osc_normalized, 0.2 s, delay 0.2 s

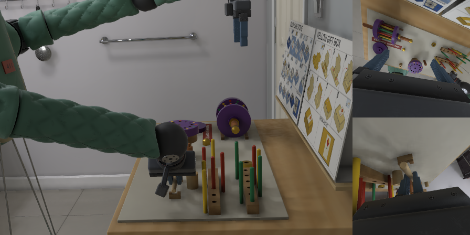R 664 -444 42, 6 70 -71, -100 9 0, 10. L 895 -109 352, 0 0 -100, 0 -100 0, 110. Camera 646 -1591 509, 2 97 -26, 100 -4 -5

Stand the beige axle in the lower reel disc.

[0.016, 0.069, 0.189, -0.232, 0.022, 0.007, 1.00, -0.002, 0.005, 0.002, 0.000, 0.000, 0.000, -1.00]
